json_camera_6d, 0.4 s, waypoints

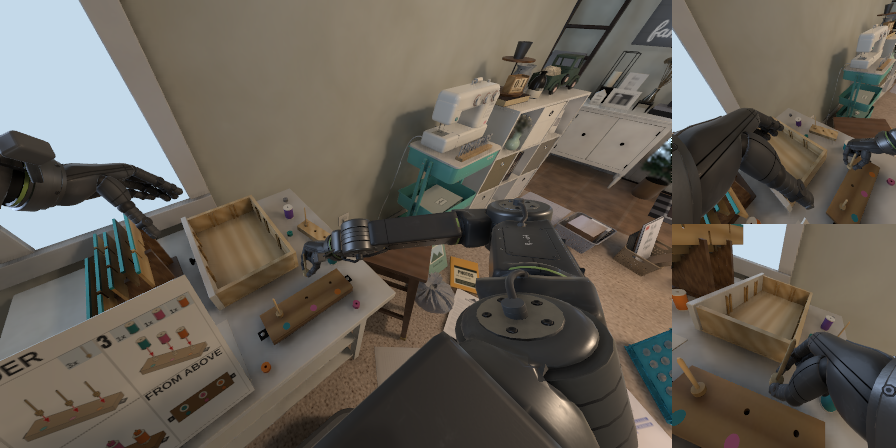R -77 122 605, -34 83 45, -55 -56 62, 6, tips 13 26 104, 15 50 106, 5 37 53, -8 34 48, -18 34 44. L -270 -23 358, 49 56 67, 18 68 -71, 81, tips 13 10 103, 18 -89 104, 3 -90 105, -11 -90 102, -24 -88 86. Base. Head -34 44. Camera 605, 0 -72 -70
{"right": {"position": [-0.077, 0.122, 0.605], "rotation": [-0.764, 0.039, -0.644, -0.551, -0.560, 0.619], "gripper": 0.006, "thumb": [0.013, 0.026, 0.104], "index": [0.015, 0.050, 0.106], "middle": [0.005, 0.037, 0.053], "ring": [-0.008, 0.034, 0.048], "little": [-0.018, 0.034, 0.044]}, "left": {"position": [-0.270, -0.023, 0.358], "rotation": [0.851, -0.471, -0.232, 0.184, 0.682, -0.708], "gripper": 0.081, "thumb": [0.013, 0.010, 0.103], "index": [0.018, -0.089, 0.104], "middle": [0.003, -0.090, 0.105], "ring": [-0.011, -0.090, 0.102], "little": [-0.024, -0.088, 0.086]}, "base": [0.000, 0.000, 0.000], "head": [-0.600, 0.766]}

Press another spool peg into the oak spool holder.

{"right": {"position": [-0.079, 0.172, 0.597], "rotation": [-0.722, 0.074, -0.687, -0.617, -0.518, 0.593], "gripper": 0.000, "thumb": [0.017, 0.041, 0.099], "index": [0.016, 0.035, 0.100], "middle": [0.005, 0.038, 0.052], "ring": [-0.008, 0.034, 0.048], "little": [-0.018, 0.035, 0.043]}, "left": {"position": [-0.271, -0.023, 0.358], "rotation": [0.851, -0.472, -0.232, 0.185, 0.682, -0.708], "gripper": 0.081, "thumb": [0.013, 0.010, 0.103], "index": [0.018, -0.089, 0.104], "middle": [0.003, -0.089, 0.105], "ring": [-0.011, -0.090, 0.102], "little": [-0.024, -0.088, 0.086]}, "base": [0.000, 0.000, 0.000], "head": [-0.600, 0.766]}
